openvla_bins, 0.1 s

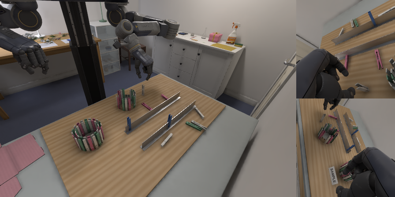R -377 -96 461, -4 79 62, 100 -1 7, 14, tips 15 26 124, 15 68 125, 7 44 74, -10 41 66, -21 39 59. L -24 -111 700, -4 79 61, -90 -30 32, 15, tips 15 -26 124, 15 -68 125, 6 -44 74, -10 -40 66, -21 -39 59. Base. Camera 473, 4 -79 -61

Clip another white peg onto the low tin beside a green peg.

128 128 128 128 128 128 39 128 128 128 128 128 128 128 128 128 128 128 128 128 128 128 128 131 130 128 127 127 39 128 128 128 128 128 128 128 128 128 128 128 128 128 128 128 128 128 128
